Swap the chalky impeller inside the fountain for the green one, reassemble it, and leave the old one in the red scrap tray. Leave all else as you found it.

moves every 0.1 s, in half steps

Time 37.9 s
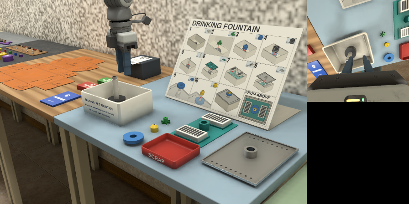C522 R473574508500600500554500416030e422484437

R473492516502468501500
R469496519502478501500
R467500520500486500500
R476508513500492500500
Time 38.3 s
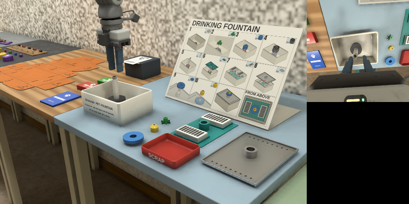C522 R465573513500600500571500429030e419483439

R491512505500494500500
hold
hold
hold
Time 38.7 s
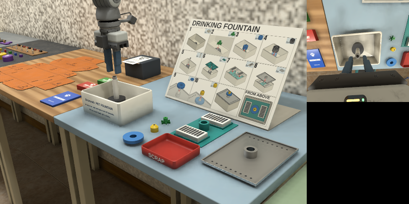C522 R464574514500600500573500431030e418484439

R500502500
R500512500
R498524499
R498524499
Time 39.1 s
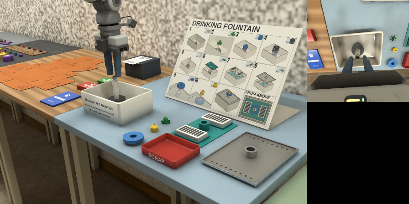C522 R464577513500600500573500431030e419484440

R500518500
R500510500
hold
hold
R500498500500500500470
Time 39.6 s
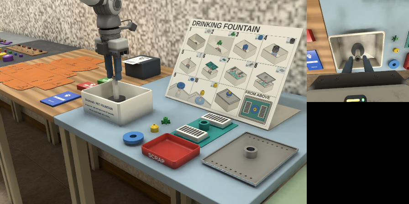C522 R464580514500600500573500431030e419485441

hold
R500500500
hold
hold
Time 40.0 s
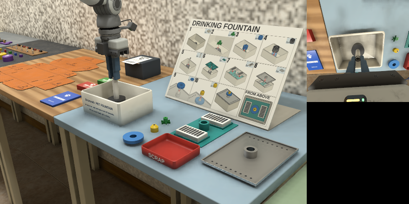C522 R464580514500600500573500431014e419485441

hold
R500498500
R500490500
R500480500
R500466500
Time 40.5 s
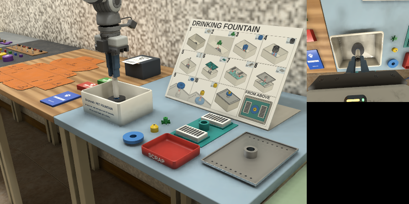C522 R464577514500600500573500431014e419485440

R500464500
R500470500
R498478499
hold
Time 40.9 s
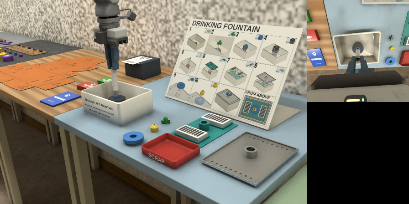C522 R464571514500600500573500431014e418483439

R500496500
hold
hold
R502482496
R504464491
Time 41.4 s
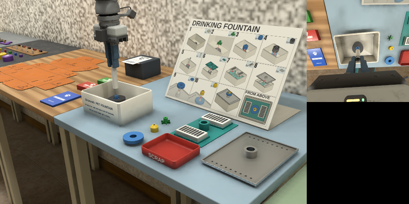C522 R464570513500600500573500431014e418482438

R512454475
R521458455
R532474431
R539496415
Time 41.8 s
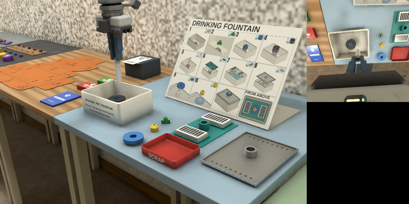C522 R469561501500600500573500431014e418477431

R542518409
R540536413
R534558425
R527576440
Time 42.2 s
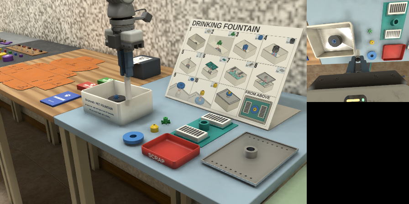C522 R477571484500600500573500431014e420473422

R518586460
R508584477
R503568488500502500500
R502550496
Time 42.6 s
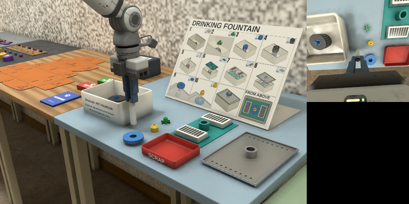C522 R479588479500600500572500431014e426477424

R500532500
R498522499
R498510499
hold
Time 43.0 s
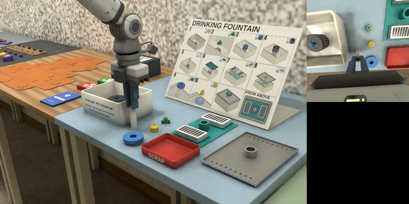C522 R479591479500600501572500431014e427479426

R500504500
hold
hold
R500500500
hold
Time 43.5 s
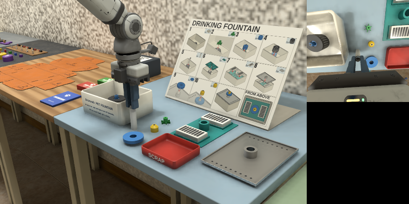C522 R479591479500600500572500431014e427479426

hold
hold
R500500500500500500516
hold
hold
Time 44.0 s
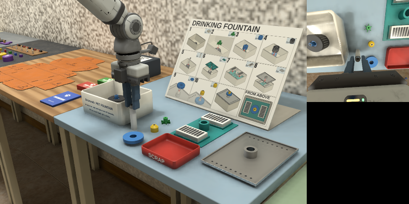C522 R479592479500600500572500431026e427479426

hold
hold
hold
R500494500
R500482500
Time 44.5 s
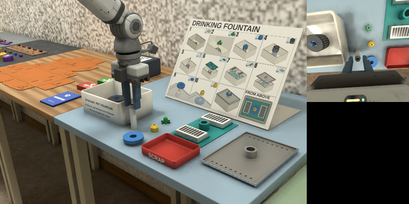C522 R479591479500600500572500431030e427479426

R498474505500500500540
R488474521500500500540
R477480545500500500540
R468490571500498500532
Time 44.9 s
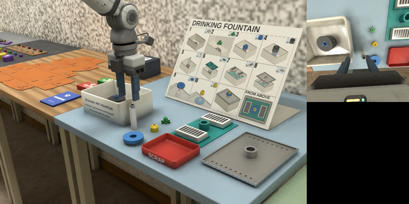C522 R477586484500600500572500431050e425478426

R459500589
R455504598500500500500
R457506595
R463510582
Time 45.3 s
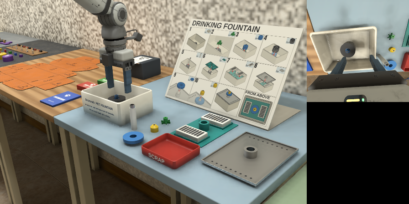C522 R468586504500600500573500431073e422484437

R472514562
R483518536
R493516515
R497510503
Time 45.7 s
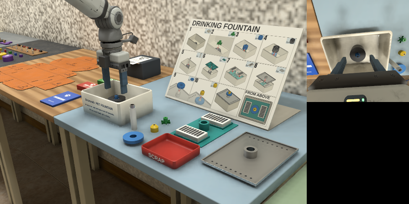C522 R464590514500600500572500431073e421489443

hold
hold
hold
R503512499
R501526498
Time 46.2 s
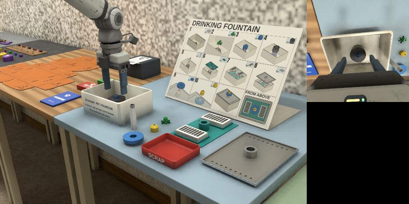C522 R464591514500600500573500431073e421489444

R500538500
R500540500
R500534500
R500522500
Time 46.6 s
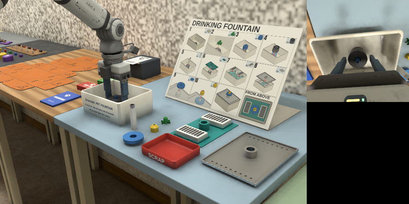C522 R464599514500600500573500431073e423492446

R498510499
hold
hold
R500498500500500500460
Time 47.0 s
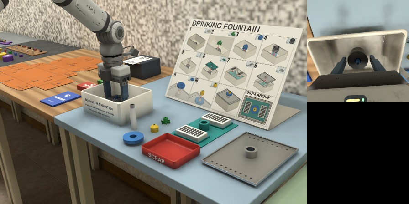C522 R464601514500600500573500431073e423493447

R500500500500500500460
R500500500500500500460
R501500498500500500460
R500500500500500500490
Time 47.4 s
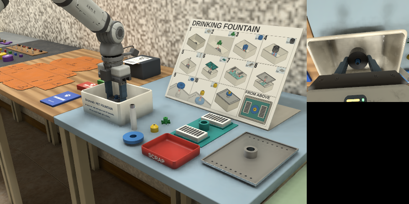C522 R464601514500600500573500431058e423493447

R500500500500500500490
R500496500500500500490
R500482500
R500464500
R500450500
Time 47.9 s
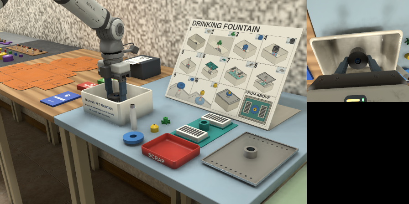C522 R464597514500600500573500431058e422491445

R500440500
R502436501
R505432498
R521430497
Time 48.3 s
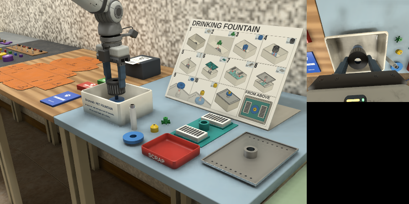C522 R464583514500600500572500431058e420487442

R545430494
R570450490
R591472489
R601494487
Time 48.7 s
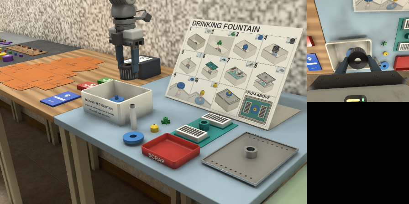C522 R479572512500600500572500431058e426488440

R603508486
R599524486
R594540488
R582560489
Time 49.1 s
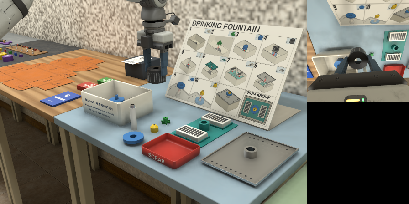C522 R500577509500600500572500431058e439501442

R568574491
R545584494
R526584496
R512568499
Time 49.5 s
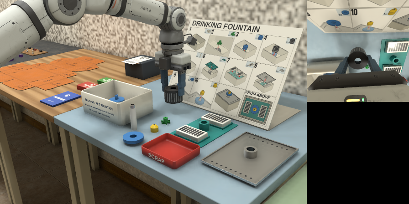C522 R511592507500600500572500431058e447514444

R504548500
R501532498
R499520497
R498512499
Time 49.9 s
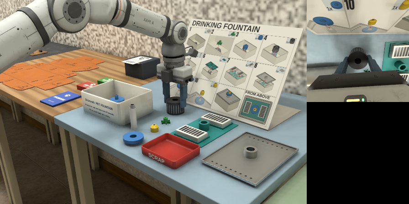C522 R512603507500600500572500431058e448517445

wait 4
R500500500
hold
hold
hold
R500500500500500500514
hold
